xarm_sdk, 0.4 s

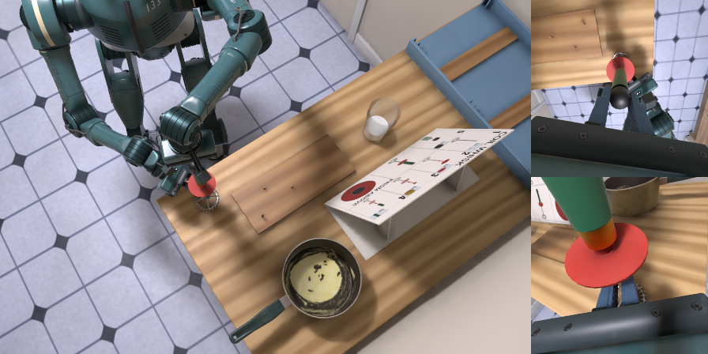R 557 96 74, 53 71 -46, 80 -60 -1, 7. L 550 90 272, -1 2 -100, 3 -100 -2, 27. Base. Camera 980 149 1331, -32 8 -94, 21 98 1
right.set_servo_cartesian([556.9, 96.2, 74.3, -179.3, -62.3, 52.4])
right.set_gripper_position(54)
left.set_servo_cartesian([550.2, 90.1, 271.6, -179.1, 0.5, 1.8])
left.set_gripper_position(208)
base.move(0.0, 0.0, 0.0)

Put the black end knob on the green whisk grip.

right.set_servo_cartesian([557.1, 96.0, 74.0, -178.6, -62.0, 51.7])
right.set_gripper_position(2)
left.set_servo_cartesian([551.7, 90.1, 266.5, -179.1, 0.6, 1.8])
left.set_gripper_position(3)
